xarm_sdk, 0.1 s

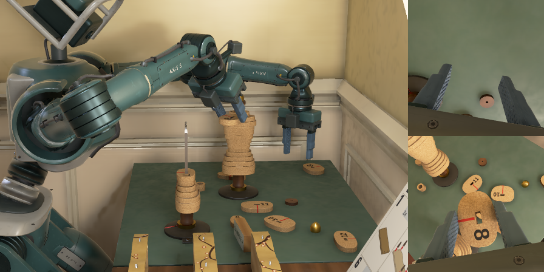R 432 -168 289, 37 51 -77, 80 -60 -1, 46. L 639 130 106, 0 0 -100, 74 -67 0, 61. Base. Camera 318 -1600 644, 4 96 -27, 100 -4 0
right.set_servo_cartesian([432.0, -167.8, 288.7, -179.5, -39.3, 52.9])
right.set_gripper_position(358)
left.set_servo_cartesian([639.0, 130.5, 106.4, -179.8, 0.1, 48.1])
left.set_gripper_position(474)
base.move(0.0, 0.0, 0.0)

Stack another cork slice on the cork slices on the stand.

right.set_servo_cartesian([397.9, -153.8, 298.9, -179.9, -39.7, 71.7])
right.set_gripper_position(327)
left.set_servo_cartesian([638.9, 130.4, 106.4, -179.8, 0.1, 48.1])
